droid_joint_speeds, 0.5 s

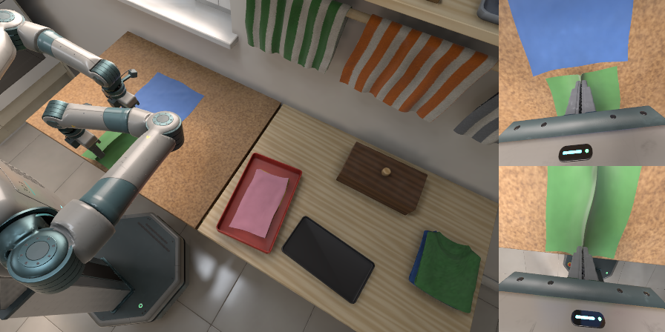R joints 75 -12 -96 112 -105 93 -62, 305 178 821, 0 0 -100, 11 -99 0, 2. L joints 85 44 -102 121 79 -79 85, 502 200 820, 0 0 -100, 11 -99 0, 2. Torso joints 669. Base. Camera 278 -601 1779, 33 28 -90, 63 -78 -1

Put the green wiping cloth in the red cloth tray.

[0.15, -0.02, 0.20, 0.05, 0.21, 0.11, 0.05, 0.98, 0.19, 0.02, 0.08, 0.06, 0.22, -0.11, 0.00, 0.98, -0.001, 0.000, 0.000, 0.000]
